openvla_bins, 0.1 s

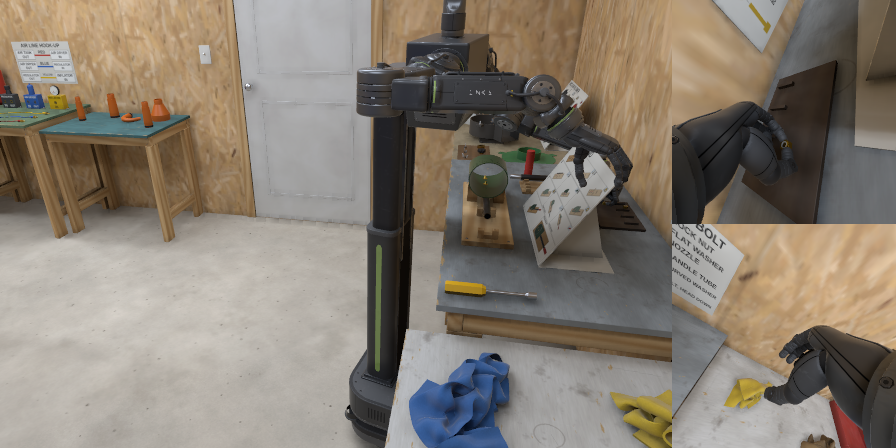R 500 -82 932, 21 92 34, 87 -2 -49, 45, tips 12 11 105, 18 67 105, 3 68 105, -11 68 102, -23 70 92. L 916 -64 1676, 3 90 43, -50 -36 79, 4, tips 14 -27 90, 16 -48 92, 6 -38 52, -8 -35 48, -18 -34 43. Base. Camera 1595, -3 -90 -43

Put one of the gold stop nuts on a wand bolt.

128 128 128 128 128 128 141 128 128 128 128 128 128 128 128 128 128 128 128 128 128 128 134 120 137 130 124 116 0 128 128 128 128 128 128 128 128 128 127 127 127 128 127 127 128 128 128
